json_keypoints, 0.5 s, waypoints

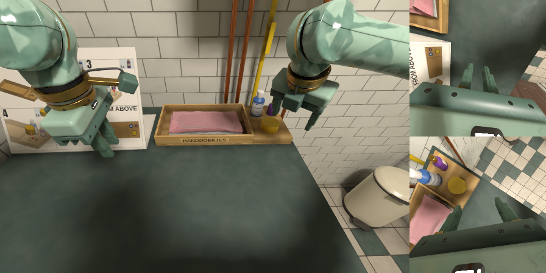R 502 -325 147, 19 -29 -94, -85 -52 -1, 75. L 509 108 154, 11 -4 -99, -97 23 -11, 22. Base. Camera 226 -21 406, 70 -19 -69, -26 -97 0
{"right": {"points": [479.6, -289.9, 259.7, 543.0, -300.0, 147.7, 461.8, -349.9, 146.8]}, "left": {"points": [495.9, 113.6, 273.1, 488.2, 113.2, 151.5, 528.9, 103.6, 156.2]}, "base": [0.0, 0.0, 0.000]}

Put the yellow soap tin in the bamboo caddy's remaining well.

{"right": {"points": [438.1, -278.7, 283.1, 500.2, -288.9, 170.3, 418.9, -338.5, 170.3]}, "left": {"points": [495.8, 113.7, 273.1, 488.2, 113.3, 151.5, 528.8, 103.6, 156.3]}}
